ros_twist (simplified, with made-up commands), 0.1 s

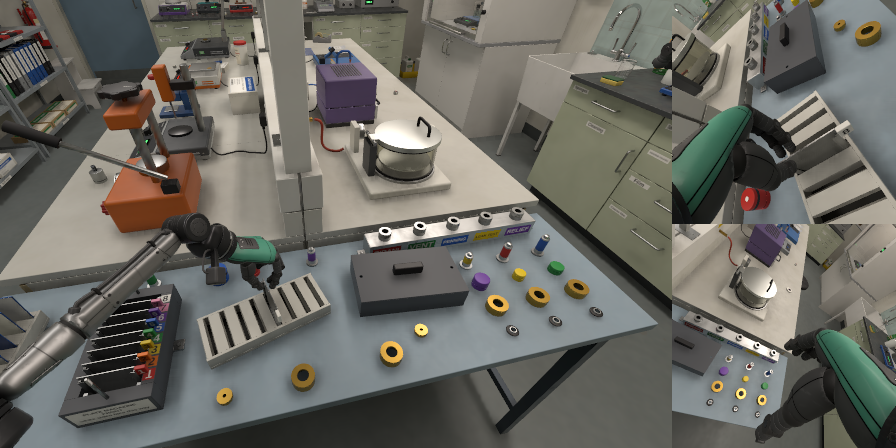R 428 -415 548, 0 0 -100, 100 0 0, 96, tips 15 -12 123, 21 106 124, 4 106 125, -13 107 122, -28 104 102. L 526 133 97, 1 1 -100, -45 89 0, 8, tips 14 -35 124, 24 -59 125, 7 -59 125, -10 -40 66, -21 -39 60. Base. Head -2 41. Camera 85 -3 648, 75 -3 -66, -4 -100 0

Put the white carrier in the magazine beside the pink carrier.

right_twist: {linear: {x: 0.000, y: 0.000, z: 0.000}, angular: {x: 0.00, y: 0.00, z: 0.00}}
right_gripper: {position: 0.096}
right_thumb: {thumb_x: 0.000, thumb_y: 0.000, thumb_z: 0.000}
right_index: {index_x: 0.000, index_y: 0.000, index_z: 0.000}
right_middle: {middle_x: 0.000, middle_y: 0.000, middle_z: 0.000}
right_ring: {ring_x: 0.000, ring_y: 0.000, ring_z: 0.000}
right_little: {little_x: 0.000, little_y: 0.000, little_z: 0.000}
left_twist: {linear: {x: -0.001, y: -0.001, z: -0.005}, angular: {x: 0.00, y: 0.00, z: 0.00}}
left_gripper: {position: 0.008}
left_thumb: {thumb_x: 0.000, thumb_y: 0.000, thumb_z: 0.000}
left_index: {index_x: 0.000, index_y: 0.000, index_z: 0.000}
left_middle: {middle_x: 0.000, middle_y: 0.000, middle_z: 0.000}
left_ring: {ring_x: 0.000, ring_y: 0.000, ring_z: 0.000}
left_little: {little_x: 0.000, little_y: 0.000, little_z: 0.000}
cmd_vel: {linear: {x: 0.000, y: 0.000}, angular: {z: 0.00}}
head: {pan: 0.00, tilt: 0.00}
